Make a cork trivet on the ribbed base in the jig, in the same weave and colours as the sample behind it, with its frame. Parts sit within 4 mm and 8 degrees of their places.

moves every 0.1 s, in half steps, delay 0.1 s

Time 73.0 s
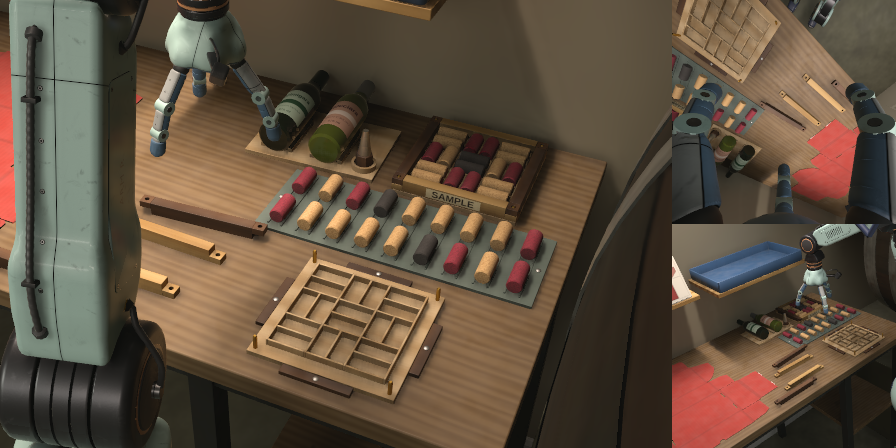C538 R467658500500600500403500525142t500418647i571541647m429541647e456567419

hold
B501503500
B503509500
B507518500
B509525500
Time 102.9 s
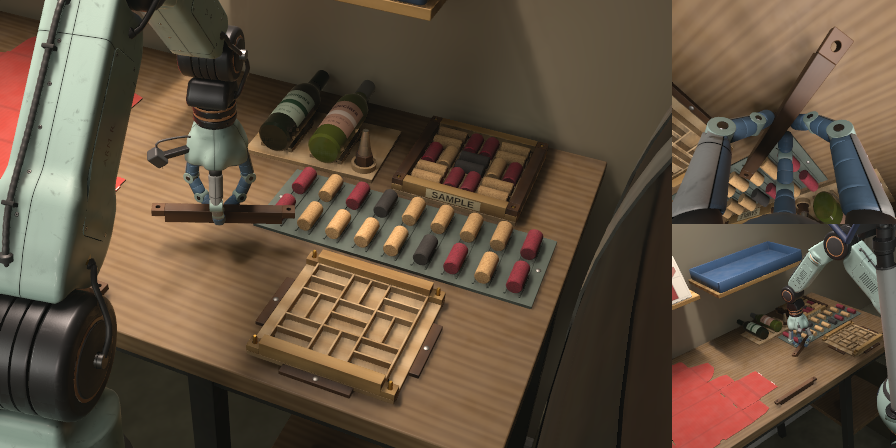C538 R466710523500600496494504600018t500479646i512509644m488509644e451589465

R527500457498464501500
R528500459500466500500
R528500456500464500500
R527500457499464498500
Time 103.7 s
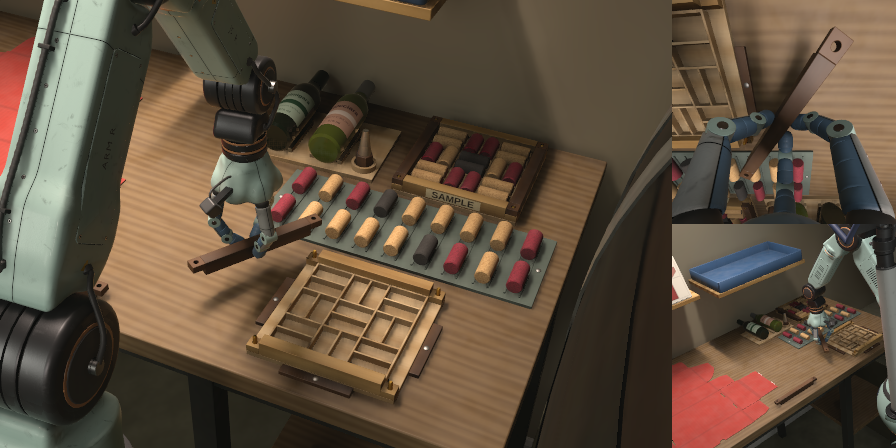C538 R479710504503600497442504582018t500479646i512509644m488509644e456582456

R527502457497466499500
R527504457500466500500
R526506460500464500500
R523508464499464498500
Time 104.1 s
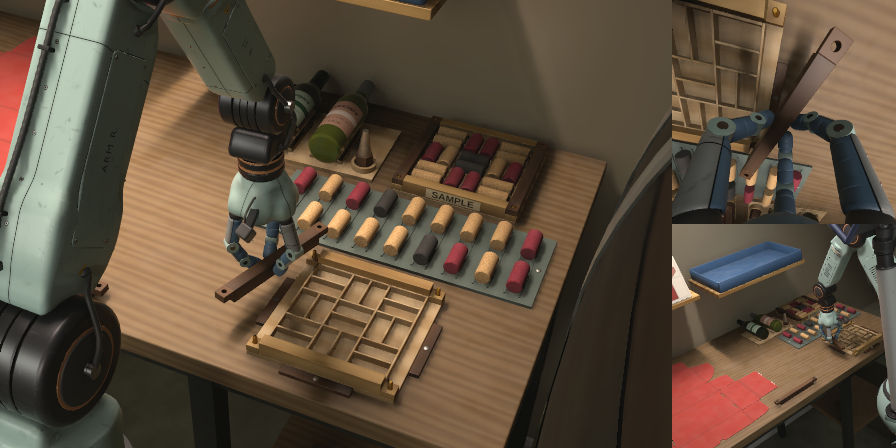C538 R485711495504600497423505563018t500479646i512509644m488509644e458580451

R517510472499464498500
R511510482500466500500
R506506490500480500500
hold
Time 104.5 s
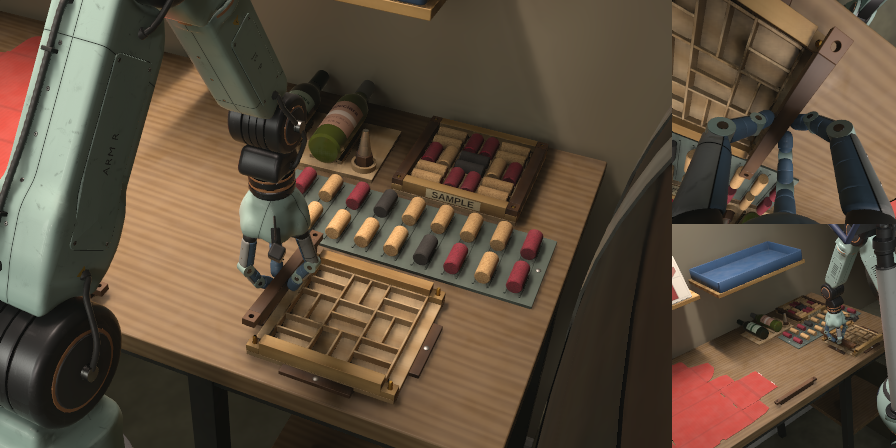C538 R489713490504600498409505541018t500479646i512509644m488509644e460579449

hold
hold
R500512500503500498500
R500524500507500496500
R500520500505500497500
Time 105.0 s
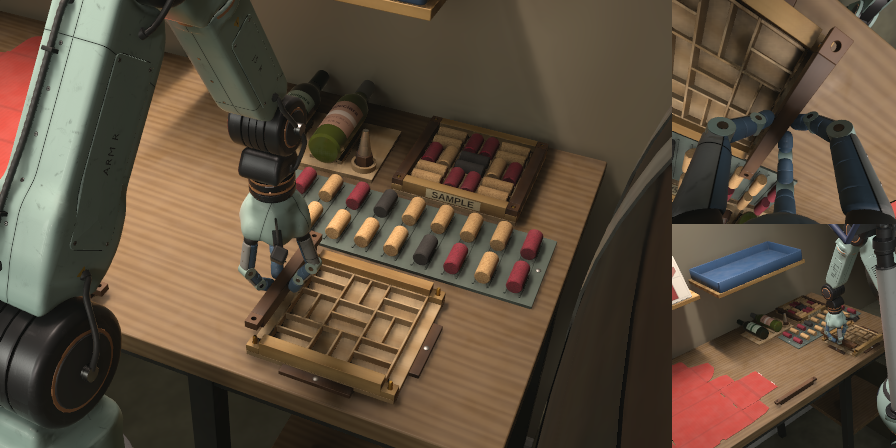C538 R489714490505600499409505541018t500479646i512509644m488509644e460579450

R500512500
R501508497
R501506497498500501500
R499504498497500502500
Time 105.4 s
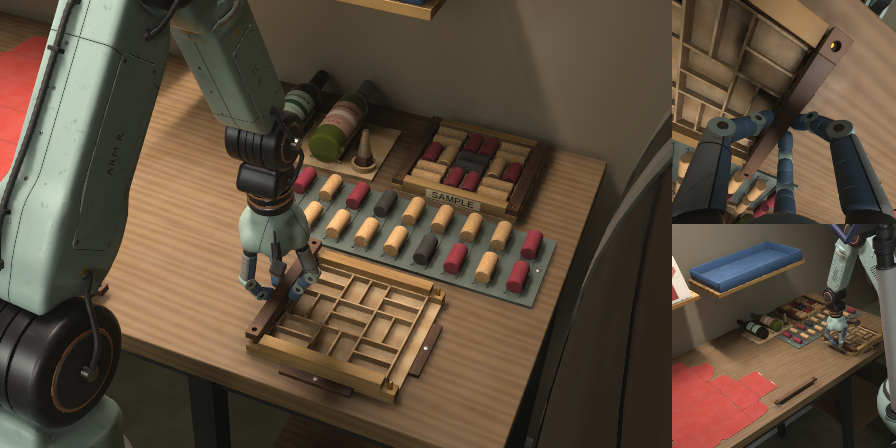C538 R489718489507600501409505541018t500479646i512509644m488509644e461581451

R500502500497500502500i498497499
R501502502t500503499i501498500m499498500
Rt500498500i507502502m493502502
Rt500494500i511504502m489504502
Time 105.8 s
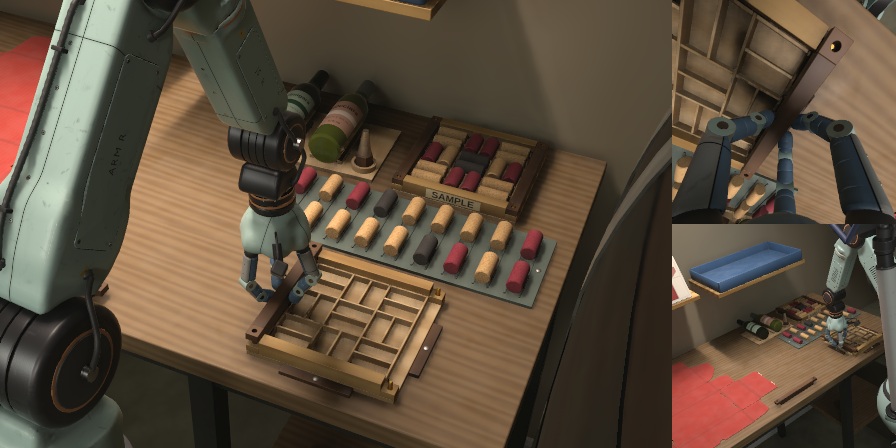C538 R489718489505600499409505541019t500479646i512509644m488509644e462581452

R500500500t500494500i511504502m489504502
hold
Ri503501501m497501501
R500498500500502500500t500497500i503502500m497502500
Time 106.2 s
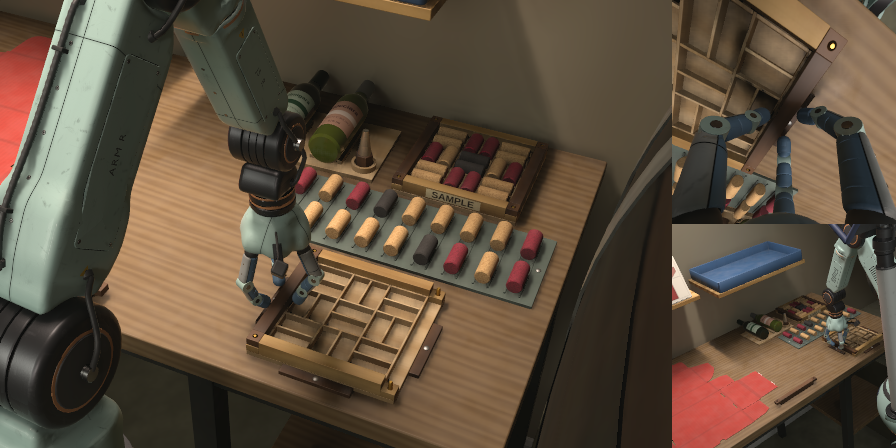C538 R489718489505600499409505540037t500473646i523513646m477513646e462581452

R500486500500512500500
R499474503498526501500
R491470505498534501500
R478472506500536500500
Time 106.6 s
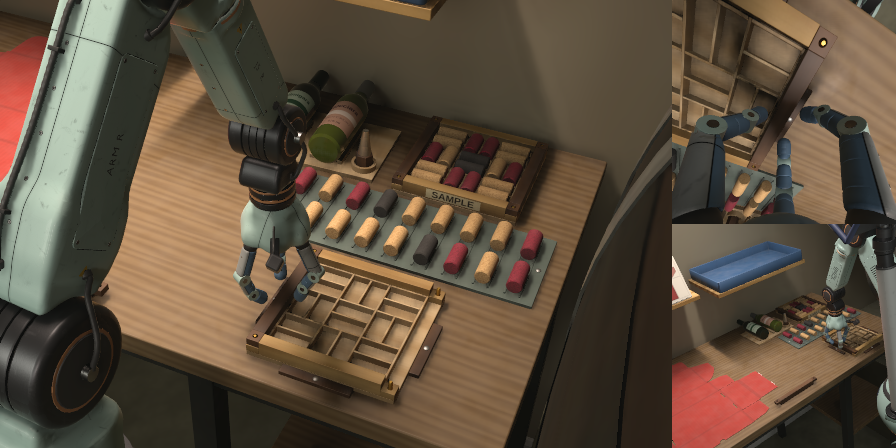C538 R489715489505600498413505549043t500470646i525515646m474515646e461580451

R453478510500536500500
R433486515500538500500
R417494519500538500500
R408498520500538500500
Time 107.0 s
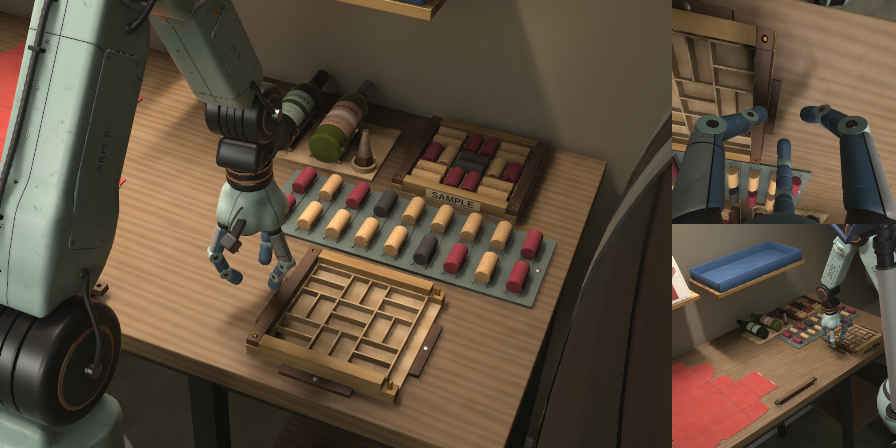C538 R479711491505600497430506572044t500470646i526515646m474515646e455577449

R405500519499538503500
R405500519499538503500
R405500519501538502500
R405500519501538502500
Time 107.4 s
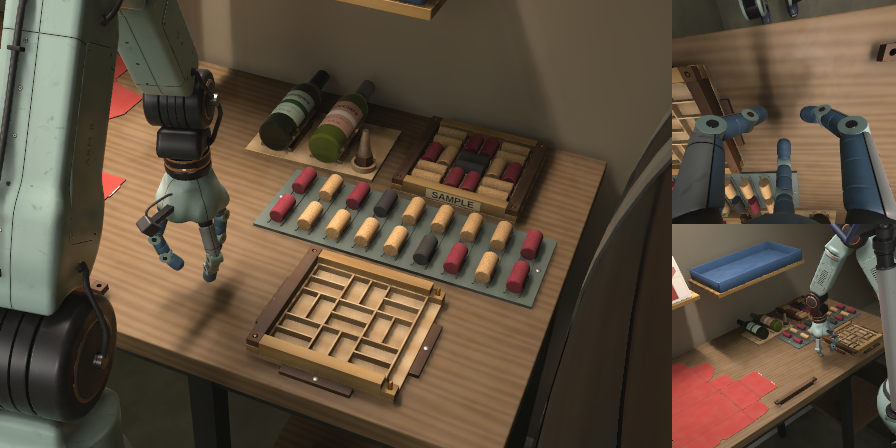C538 R459710495504600495454506588044t500470646i526515646m474515646e447577450

R405500519501538502500
R405500519501538502500
R405500519499538503500
R405502519499538503500
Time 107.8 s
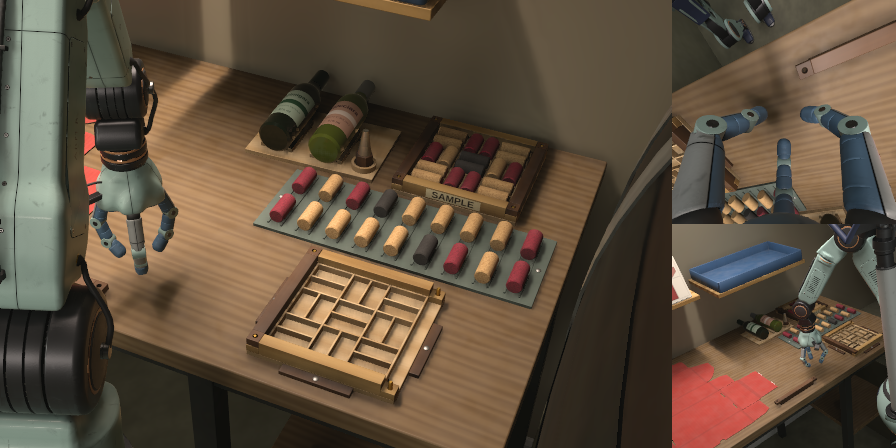C538 R438710499503600495481505598044t500470646i526515646m474515646e439577452

R405504519501538502500
R407508518501538502500
R415512516502538503500
R426514514502538503500
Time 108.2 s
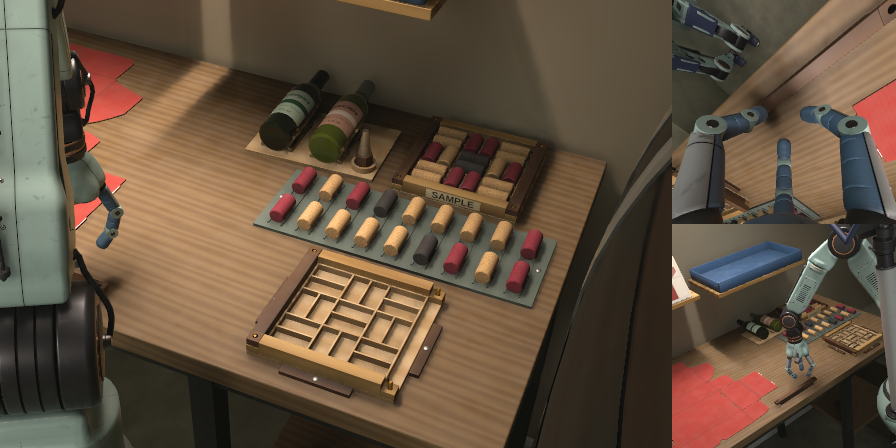C538 R417711502501600494510505599044t500470646i526515646m474515646e430580455

R444514511501538502500
R463516507501536502500
R483510503501522502500
R496502500
